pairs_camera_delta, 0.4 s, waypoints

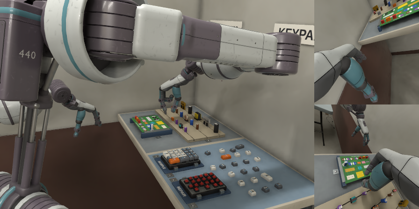R 56 17 1278, -3 95 32, -92 -15 36, 7, tips 21 38 154, 24 78 155, 9 53 91. L -341 117 1334, 0 93 37, -57 30 -76, 119, tips 21 14 152, 30 -130 154, 6 -130 154. Base. Camera 528, 2 -95 -32

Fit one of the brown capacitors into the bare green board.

R: position x=+128 y=+39 z=-20 rotation rx=-1.2 ry=+28.5 rz=+9.0 grip=+1 thumb thumb_x=+0 thumb_y=+0 thumb_z=+0 index index_x=+0 index_y=+0 index_z=+0 middle middle_x=+0 middle_y=+1 middle_z=+2 | L: position x=+0 y=+0 z=+0 rotation rx=+0.0 ry=-0.1 rz=+0.1 index index_x=+0 index_y=+0 index_z=+0 middle middle_x=+0 middle_y=+0 middle_z=+0 | base forward=+0 left=+0 turn_left=+0.0
